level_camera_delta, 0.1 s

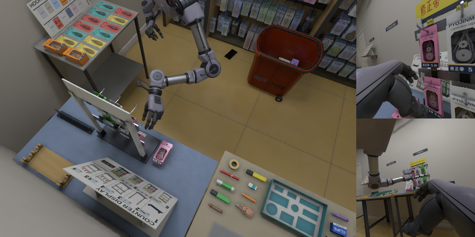R -138 1018 1194, 59 47 -66, -45 -50 -74, 64, tips 15 7 124, 24 86 125, 5 86 126, -11 40 66, -27 38 60. L -158 903 473, -39 70 -60, -38 47 80, 66, tips 15 -6 125, 24 -87 125, 5 -87 125, -11 -40 66, -27 -38 59. Base. Camera 1072, -1 88 48, 100 1 0

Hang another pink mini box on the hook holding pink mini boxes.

R500500500500500500501t500500500i500500500m500500500r500500500l500500500 L512518485506507483501t500500500i500500500m500501500r500499500l500500500
